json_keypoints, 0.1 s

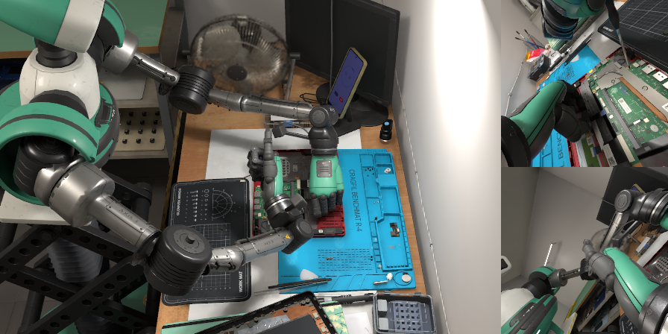R 380 -15 213, -84 41 35, 49 86 17, 0, tips 54 100 77, 23 47 57, 6 45 53, -12 42 46, -29 41 43. L 555 -10 10, 0 1 -100, 6 100 1, 1, tips 18 -35 106, 18 -59 107, 7 -44 74, -10 -40 65, -21 -39 59. Base. Camera 438 -1183 1246, -2 73 -68, 100 -3 -6
{"right": {"points": [481.5, -64.7, 171.6, 375.4, -23.9, 211.5, 385.2, -6.8, 214.9], "thumb": [53.7, 99.7, 77.5], "index": [22.8, 46.5, 56.6], "middle": [5.6, 44.7, 53.3], "ring": [-12.4, 41.9, 46.3], "little": [-28.7, 40.6, 43.5]}, "left": {"points": [555.4, -11.5, 129.6, 555.5, 0.6, 9.7, 554.3, -20.3, 9.4], "thumb": [17.9, -35.4, 106.1], "index": [18.3, -59.1, 107.3], "middle": [6.5, -43.5, 74.2], "ring": [-9.7, -39.8, 65.5], "little": [-21.3, -39.0, 59.2]}, "base": [0.0, 0.0, 0.000]}

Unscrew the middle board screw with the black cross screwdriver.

{"right": {"points": [488.0, -54.2, 169.4, 376.6, -33.4, 210.3, 383.1, -14.8, 213.7], "thumb": [54.6, 99.6, 77.3], "index": [23.1, 47.4, 55.1], "middle": [4.7, 45.7, 52.3], "ring": [-12.4, 42.9, 48.3], "little": [-28.7, 41.6, 45.5]}, "left": {"points": [555.4, -11.4, 123.9, 555.1, 2.3, 4.1, 553.8, -20.3, 3.7], "index": [17.2, -62.5, 110.7], "middle": [6.5, -43.9, 74.8], "ring": [-9.7, -39.8, 65.6], "little": [-20.7, -38.4, 58.6]}, "base": [-0.2, -0.1, 0.000]}
